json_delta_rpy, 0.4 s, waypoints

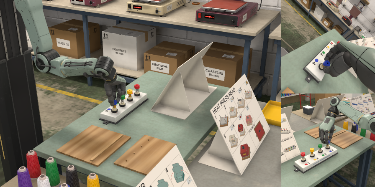R 467 126 98, 0 0 -100, -24 97 0, 20, tips 20 37 148, 31 76 150, 9 76 150, -14 48 76. Base. Camera 1587 -1249 988, -52 74 -43, 82 57 -2

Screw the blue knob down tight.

{"arm": {"position": {"x": -2.0, "y": -0.4, "z": 0.5}, "rotation": {"roll": -0.1, "pitch": -0.2, "yaw": -37.3}, "grip": 0.04, "thumb": {"thumb_x": 0.7, "thumb_y": 9.5, "thumb_z": -2.4}, "index": {"index_x": -1.0, "index_y": -6.1, "index_z": -1.0}, "middle": {"middle_x": -1.0, "middle_y": -5.5, "middle_z": -2.0}, "ring": {"ring_x": 0.0, "ring_y": 0.3, "ring_z": -3.9}}, "base": {"forward": 0.1, "left": -0.1, "turn_left": 0.0}}
